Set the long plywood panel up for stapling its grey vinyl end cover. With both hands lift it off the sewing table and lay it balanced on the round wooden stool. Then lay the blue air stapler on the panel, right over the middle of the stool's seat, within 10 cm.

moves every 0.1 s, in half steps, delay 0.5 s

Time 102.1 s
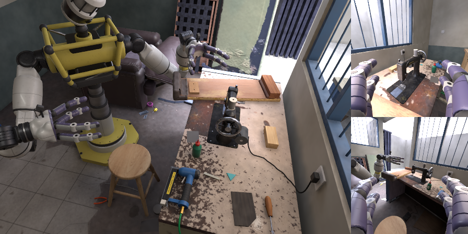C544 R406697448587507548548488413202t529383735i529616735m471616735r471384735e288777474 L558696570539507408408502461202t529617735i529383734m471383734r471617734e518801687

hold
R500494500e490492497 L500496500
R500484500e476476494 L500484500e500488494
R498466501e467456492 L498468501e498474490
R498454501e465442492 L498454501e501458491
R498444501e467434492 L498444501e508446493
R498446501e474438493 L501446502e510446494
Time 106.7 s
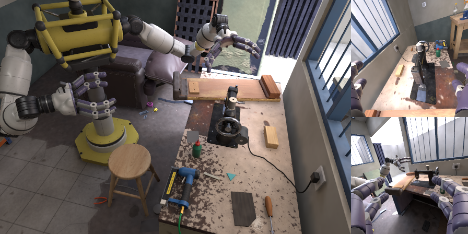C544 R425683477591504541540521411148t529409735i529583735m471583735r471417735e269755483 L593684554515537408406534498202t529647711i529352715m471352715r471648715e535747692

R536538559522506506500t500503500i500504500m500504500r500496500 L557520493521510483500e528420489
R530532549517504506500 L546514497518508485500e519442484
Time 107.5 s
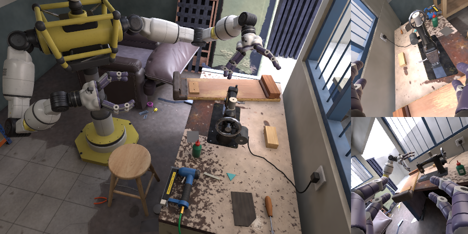C544 R442700504594502534527555421133t529420735i529579735m471579735r471421735e272770496 L619696547505564424421549537202t529647711i529352715m471352715r471648715e553708688

R545546572526508511500e544548569 L550522519529514480500
R549548575528508511500e552554583 L551522525531516479500
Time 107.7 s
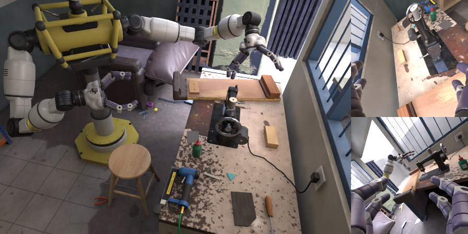C544 R445703509595502533525561424134t529420735i529580735m471580735r471420735e273772499 L624698548504569428425550543202t529647711i529352715m471352715r471648715e554704685

R549548575528508511500e552552589 L547522531530516478500
R550550577528508511500e552550596 L547524538532516477500
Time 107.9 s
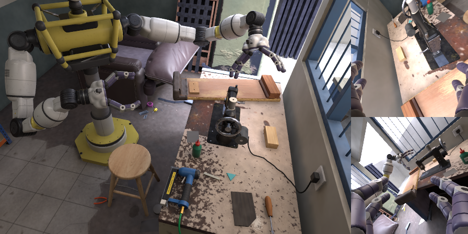C544 R449707514595502531521567429134t529420735i529580735m471580735r471420735e275775502 L628700549504573432430550550202t529647711i529352715m471352715r471648715e556702679

R550548577528508511500e553546604 L544526541532516477500
R550550577528508511500 L541528544532516477500
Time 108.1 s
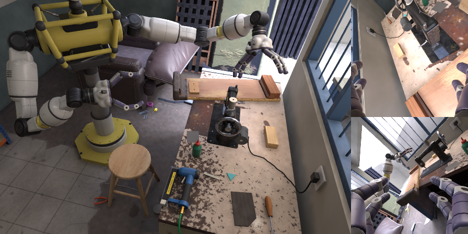C544 R453712521596503529517574435134t529420735i529580735m471580735r471420735e278779507 L634703551504579438436549559202t529647711i529352715m471352715r471648715e557699673

R551550577528508511500 L537532552532516477500
R549548575526508511500 L536532555531516479500
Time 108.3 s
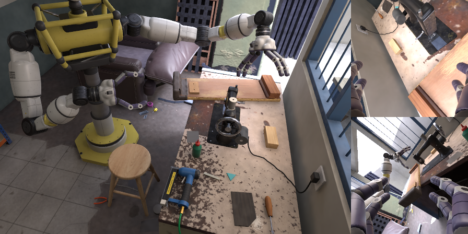C544 R458716529596504527513581442134t529420735i529580735m471580735r471420735e283784515 L639705554504584446444547569202t529647711i529352715m471352715r471648715e557696667

R549548575526508511500 L535536557531518479500
R550550577524508512500 L534540560531518479500
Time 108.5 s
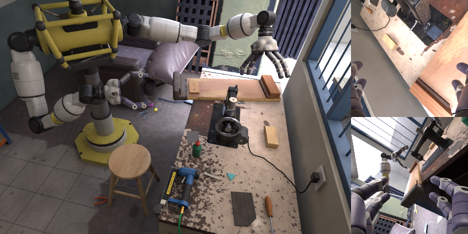C544 R463721536597505525509586450134t529420735i529580735m471580735r471420735e288789525 L643708559507589454453543577202t529647711i529352715m471352715r471648715e558693663

R551550577524508512500 L531544563530518478500
R552550578523508510500 L531548563530518478500
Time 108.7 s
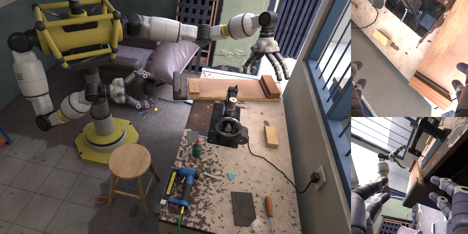C544 R468726544597506523504591459134t529420735i529580735m471580735r471420735e294794536 L648712564511592463462538584202t529647711i529352715m471352715r471648715e558690661

R550548577523508510500 L535552562531520479500
R549550575521508509500 L540556558529520480500
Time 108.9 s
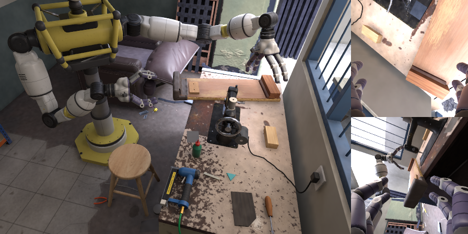C544 R473731552598507521500595468134t529420735i529580735m471580735r471420735e298797547 L651715570514595472470531590202t529647711i529352715m471352715r471648715e558689661

R542542563518506508500 L543552543522514485500
R533534552513504506500e521494580 L542542531513508490500
